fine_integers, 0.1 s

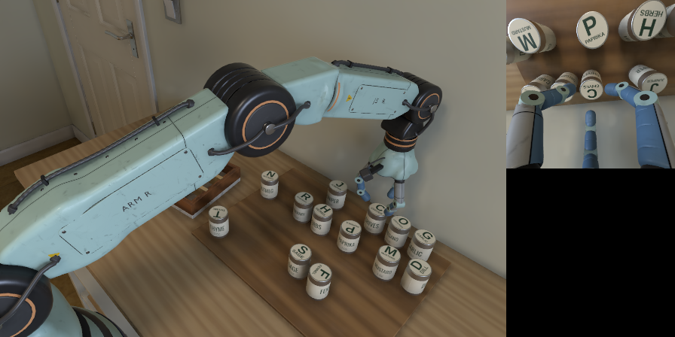R 666 -160 104, 1 0 -100, 58 81 0, 50, tips 0 -33 146, 29 16 146, -29 17 146. Base. Camera 26 -410 678, 54 57 -62, 73 -69 1
66623,-15959,10390,9568,29853,-33,5048,0,-3333,14609,2865,1630,14614,-2888,1680,14638,0,0,0

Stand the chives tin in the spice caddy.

66746,-15772,8690,9390,29914,-34,5046,0,-3342,14607,2878,1628,14608,-2893,1693,14632,-1,3,0
